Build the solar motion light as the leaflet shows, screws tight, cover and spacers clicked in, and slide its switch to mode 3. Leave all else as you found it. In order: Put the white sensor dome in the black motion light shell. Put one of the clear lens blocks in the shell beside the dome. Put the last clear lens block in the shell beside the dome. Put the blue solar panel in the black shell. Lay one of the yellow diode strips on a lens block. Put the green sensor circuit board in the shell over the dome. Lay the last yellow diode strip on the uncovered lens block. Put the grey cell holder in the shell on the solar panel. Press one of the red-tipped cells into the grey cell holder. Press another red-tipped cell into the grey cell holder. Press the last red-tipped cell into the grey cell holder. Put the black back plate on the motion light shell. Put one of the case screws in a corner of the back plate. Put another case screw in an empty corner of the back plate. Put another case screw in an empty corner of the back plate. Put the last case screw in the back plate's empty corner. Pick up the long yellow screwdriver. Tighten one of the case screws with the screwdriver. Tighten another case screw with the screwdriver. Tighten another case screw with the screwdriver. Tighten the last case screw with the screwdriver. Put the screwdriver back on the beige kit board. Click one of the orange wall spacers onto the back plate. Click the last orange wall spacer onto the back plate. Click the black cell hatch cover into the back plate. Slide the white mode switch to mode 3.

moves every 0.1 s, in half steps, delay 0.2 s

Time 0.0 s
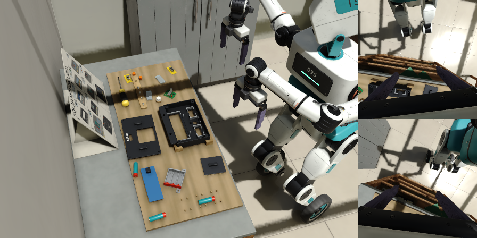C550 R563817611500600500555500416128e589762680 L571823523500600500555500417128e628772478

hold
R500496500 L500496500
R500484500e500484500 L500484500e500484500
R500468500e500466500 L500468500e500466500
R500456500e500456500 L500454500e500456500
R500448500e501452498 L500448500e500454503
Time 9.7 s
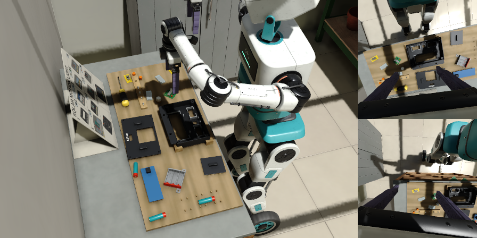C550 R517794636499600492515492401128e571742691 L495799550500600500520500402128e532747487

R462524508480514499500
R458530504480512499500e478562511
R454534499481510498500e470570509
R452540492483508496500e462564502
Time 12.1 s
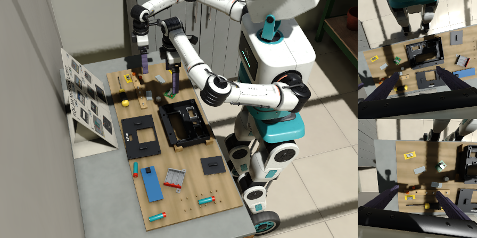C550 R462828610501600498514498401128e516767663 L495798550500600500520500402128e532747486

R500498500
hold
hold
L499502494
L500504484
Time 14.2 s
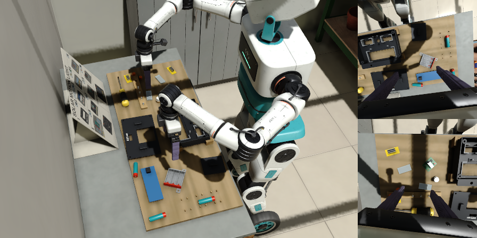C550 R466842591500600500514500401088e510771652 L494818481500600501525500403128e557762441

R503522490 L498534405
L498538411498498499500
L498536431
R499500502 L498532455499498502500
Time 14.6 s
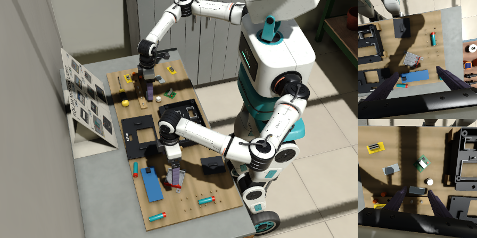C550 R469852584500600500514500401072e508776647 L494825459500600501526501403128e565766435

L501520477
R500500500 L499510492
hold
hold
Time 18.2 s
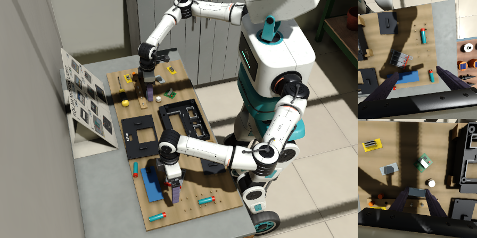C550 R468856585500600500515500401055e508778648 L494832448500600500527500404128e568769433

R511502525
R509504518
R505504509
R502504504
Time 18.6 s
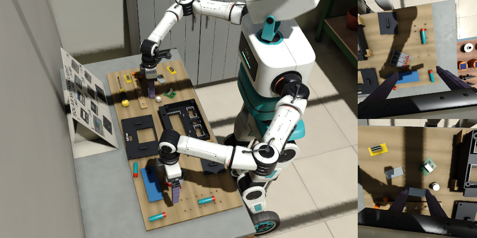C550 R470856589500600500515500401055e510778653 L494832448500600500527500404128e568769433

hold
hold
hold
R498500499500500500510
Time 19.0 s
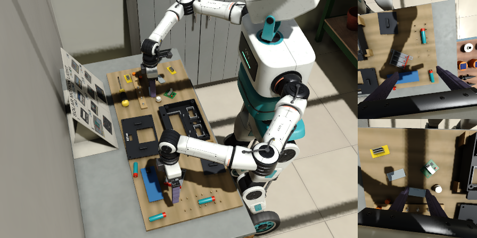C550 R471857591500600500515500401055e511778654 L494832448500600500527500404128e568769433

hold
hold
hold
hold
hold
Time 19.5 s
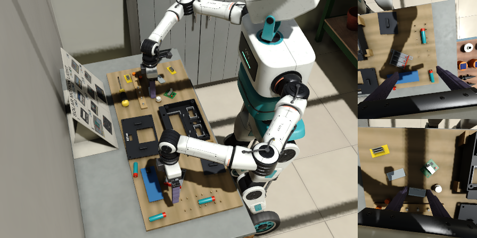C550 R471857591500600500515500401065e511778654 L494832448500600500527500404128e568769433

R500498500
R500492500
R503478497
R506464489500498500500
R514464473500494500500
R526472449500488500500
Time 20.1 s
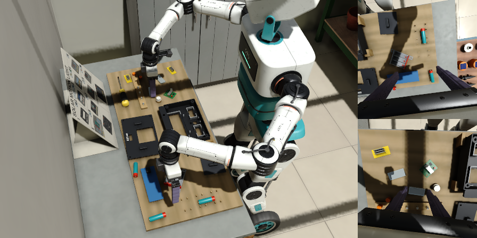C550 R471853590500600500515500401065e511777654 L494832448500600500527500404128e568769433

R533484441500484500500
R529496446500486500500
R518504463500490500471
R508506484
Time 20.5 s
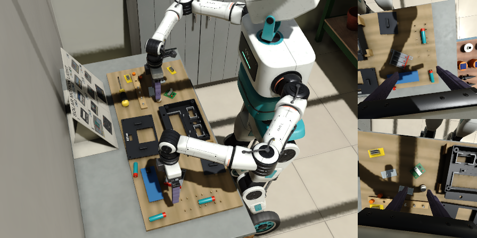C550 R477848580500600500525500403065e508775649 L494832447500600500527500404128e568769433

R504504495
hold
hold
hold
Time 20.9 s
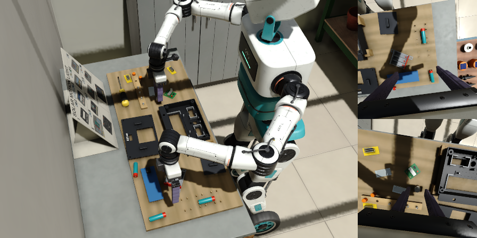C550 R479849576500600500528500404037e507775646 L494832448500600500527500404128e568769433

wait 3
R500502500
R497508500
R497514500
R500516500
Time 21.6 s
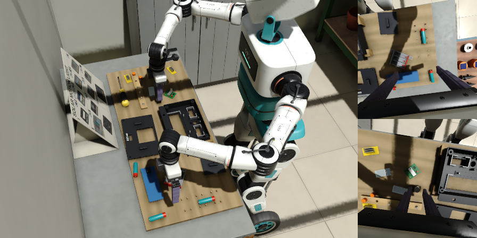C550 R479849576500600500527500404036e507775646 L494832448500600500527500404128e568769433

R501516498
R500510500
R500506500
hold
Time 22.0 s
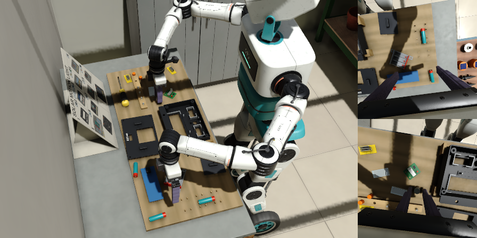C550 R479853576500600500527500404036e507777645 L494832448500600500527500404128e568769433

hold
R500500500500500500480
hold
hold
hold
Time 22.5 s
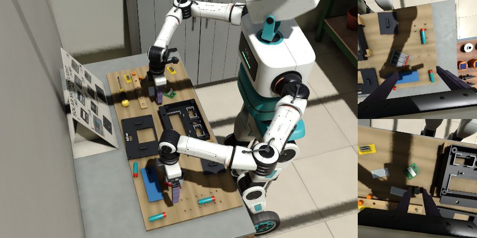C550 R479853576500600500527500404036e507777645 L494832448500600500527500404128e568769433

hold
hold
R500488500
R500474500
R504452495e499470502
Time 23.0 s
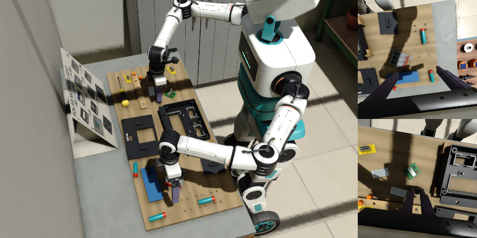C550 R479853576500600500527500404019e507777645 L494832448500600500527500404128e568769433

R513436487 Le503492500
R535446470501500498500
R555468452
R571488439
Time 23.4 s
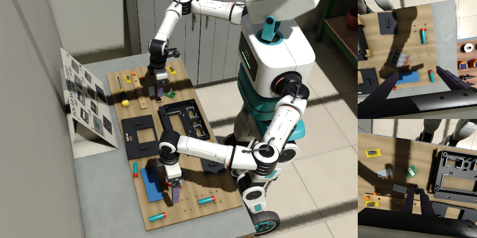C550 R481842574500600500527500404019e507772645 L494832448500600500527500404128e568769433

R579496433
R581500430
R583502428
R583510428
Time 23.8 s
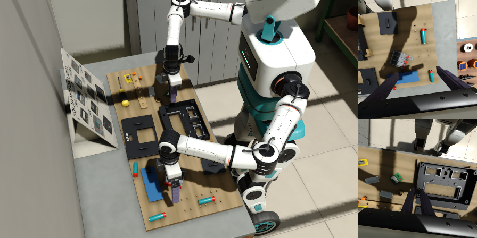C550 R495839562500600501527501404019e504770636 L494832448500600500527500404128e568768433

R579520433
R566532445
R549538460
R526532478
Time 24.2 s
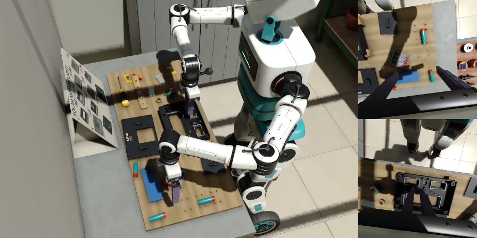C550 R515842545500600501527501404019e502771620 L494832447500600500527500404128e568768433

R509520492
R501510498
hold
hold
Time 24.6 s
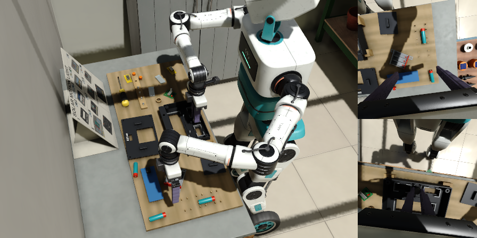C550 R520848541500600501527501404019e503775613 L494832448500600500527500404128e568768433

hold
R500500500
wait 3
R499502502
R499506502
R499508502
R498508499499500502500
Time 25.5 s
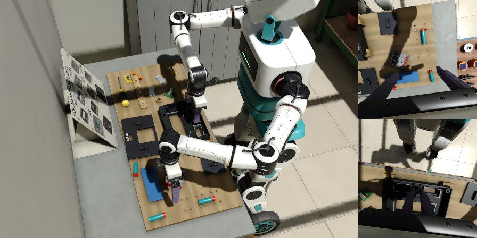C550 R520849541500600500527500404019e503775614 L494832447500600500527500404128e568768433

R498508499
R500508500
hold
hold
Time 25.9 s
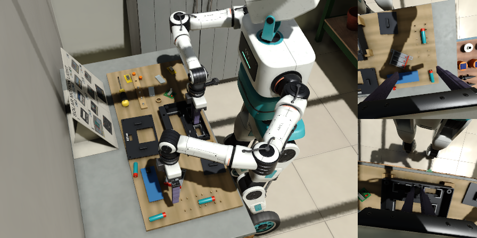C550 R520850541500600500527500404019e503776614 L494832448500600500527500404128e568768433

hold
R500500500500500500507
hold
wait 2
R500496503
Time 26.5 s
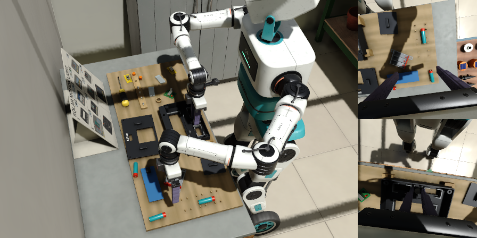C550 R520851541500600500527500404026e503776614 L494832448500600500527500404128e568768433

R499488504501502498500
R492476516501508496500
R481460536501518493500
R469458560502528488500
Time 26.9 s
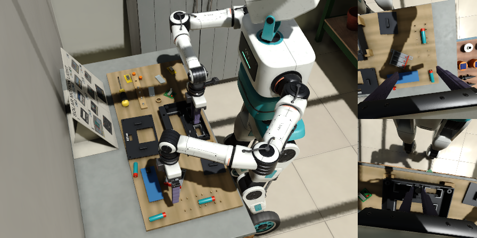C550 R520849542501600500526500403026e503776614 L494832448500600500527500404128e568768433

R461470579503538484500
R455484590501544480500
R452494590499546479500
R452500590498546480516
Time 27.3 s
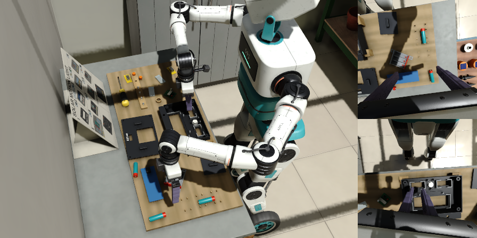C550 R512841556510599500502500400026e503773629 L494832447500600500527500404128e568768433

R453498588497546482500
R453498588494546482500
R450498589494544482500e542498578
R449500587493544484500
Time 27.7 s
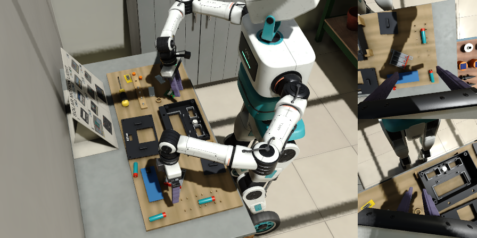C550 R501841576524597491466499406041e509775651 L494832448500600500527500404128e568768433

R449500585490546484500
R449506585489546485500
R450520583490544487500
R456534570490536490500
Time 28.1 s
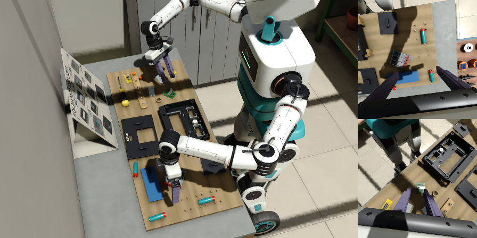C550 R490841596530591473435499424042e519776667 L494832447500600500527500404128e568768433

R467542550492526494500
R480538530495516496500
R493526512498508499500
R499514502
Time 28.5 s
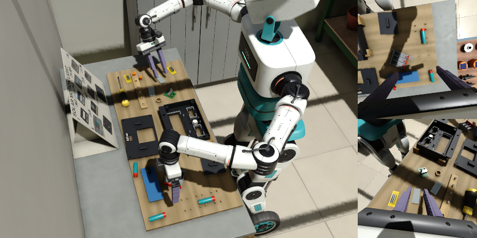C550 R481848609529587460419500442042e526780674 L494832448500600500527500404128e568768433

hold
hold
hold
hold
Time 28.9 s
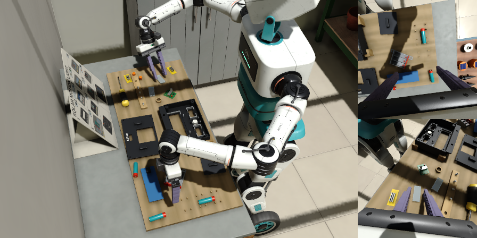C550 R481851610528587459417500444042e526781675 L494832448500600500527500404128e568768433

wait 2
R499502502
R497508500
R498514499
R500516500500498500500
R502516501
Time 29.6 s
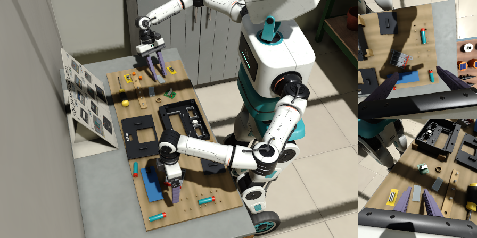C550 R480852610528587459417500444042e526781674 L494832448500600500527500404128e568768433

R500512500
R500506500
R500502500
R500500500499500502460
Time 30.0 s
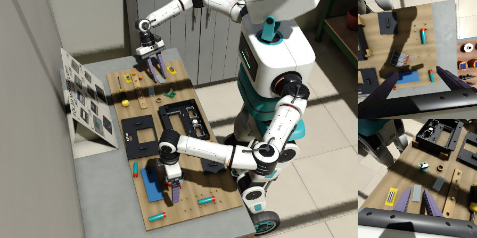C550 R480855610529587459418500443042e525782674 L494832448500600500527500404128e568768433

R500500500499500502460
R500500500500500500460
hold
R500500500500500500473
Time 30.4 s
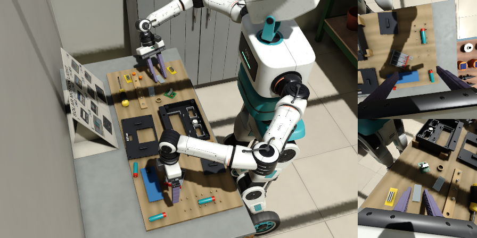C550 R480855610528587459418499443038e526783674 L494832448500600500527500404128e568768433

hold
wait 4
R500488500
R500472497
R506446489500502500500
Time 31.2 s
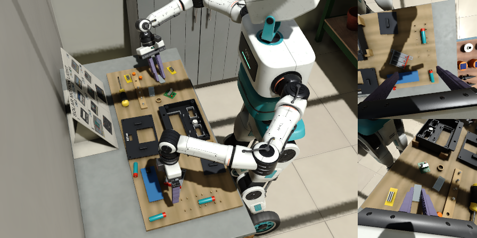C550 R480855610528587459418500443025e526783674 L494832448500600500527500404128e568768433

R518426476501504498500e505468509
R531426453500508500500
R544438430500512500500
R551462415498514499500
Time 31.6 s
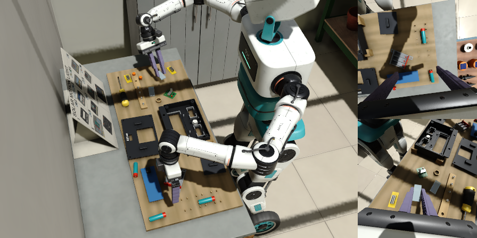C550 R482844607527587459417500444025e527778676 L494832448500600500527500404128e568768433

R555484411498514499500
R558498408498514499500
R558500408498514499500
R557500409498514499500
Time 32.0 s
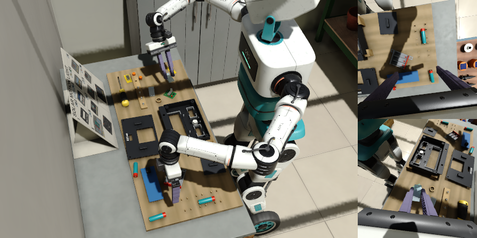C550 R493835590523587456412499453025e527776676 L494832447500600500527500404128e568768433

R557504409498516499500e471500469
R555514411498516499500e466502459
R551526415498514499500e464506455
R542542431498512499500e470520457
